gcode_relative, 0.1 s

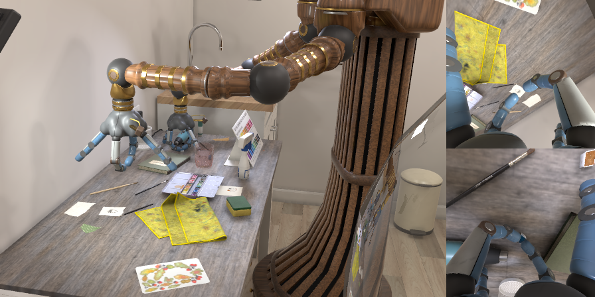R 640 -277 8, -2 3 -100, 75 66 0, 9, tips 0 -14 164, 140 0 162, 0 14 164, -137 0 165. L 723 498 219, 0 0 -100, 17 99 0, 20, tips 0 20 163, 146 0 157, 0 -20 163, -146 0 157. Base. Camera 417 1830 749, 1 -95 -33, -100 -2 3

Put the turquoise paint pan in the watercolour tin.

T1 G91 G1 X0.3 Y-0.2 Z6.6 A0.0 B0.0 C0.2 S0.0
T1 M100 (index) -1.8 0.0 2.0
T1 M100 (ring) 0.5 0.0 1.2
